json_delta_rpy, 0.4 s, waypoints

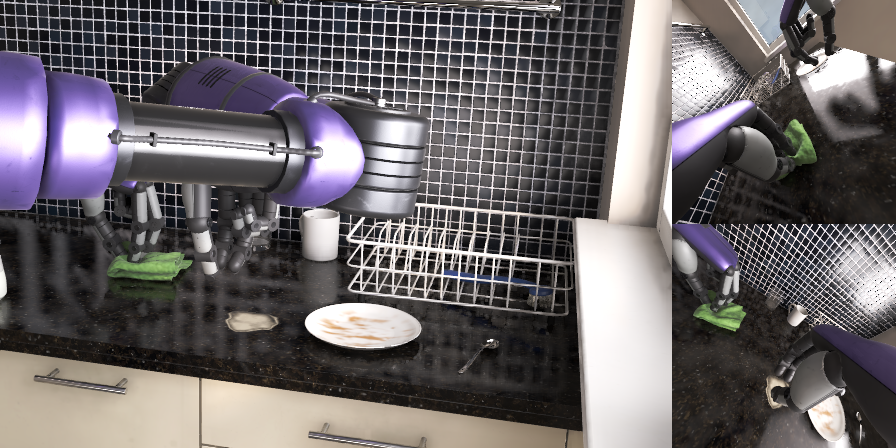R 627 205 112, 0 0 -100, 84 54 0, 24, tips 26 56 217, 41 107 219, 11 107 219, -17 70 116, -38 69 104. L 584 541 37, 15 -9 -98, -83 53 -18, 0, tips 25 -66 218, 42 -91 220, 11 -94 220, -17 -73 99, -38 -73 89. Camera -12 -1170 614, 52 81 -27, 85 -53 4

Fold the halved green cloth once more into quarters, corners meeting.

{"right": {"position": {"x": 0.2, "y": 0.1, "z": -0.1}, "thumb": {"thumb_x": 0.2, "thumb_y": 0.0, "thumb_z": 0.0}, "index": {"index_x": 0.0, "index_y": 0.6, "index_z": 0.0}, "middle": {"middle_x": 0.1, "middle_y": -0.3, "middle_z": 0.1}, "ring": {"ring_x": -0.1, "ring_y": -0.3, "ring_z": 0.3}, "little": {"little_x": 0.8, "little_y": -0.8, "little_z": -0.2}}, "left": {"position": {"x": 0.0, "y": -1.6, "z": 22.7}, "rotation": {"roll": 0.5, "pitch": 1.5, "yaw": 0.1}, "thumb": {"thumb_x": 3.1, "thumb_y": -24.7, "thumb_z": -8.1}, "index": {"index_x": -2.8, "index_y": 10.7, "index_z": -3.7}, "middle": {"middle_x": -1.0, "middle_y": 13.6, "middle_z": -6.2}, "ring": {"ring_x": -0.2, "ring_y": -2.6, "ring_z": -1.6}, "little": {"little_x": 1.0, "little_y": 0.7, "little_z": 0.2}}}
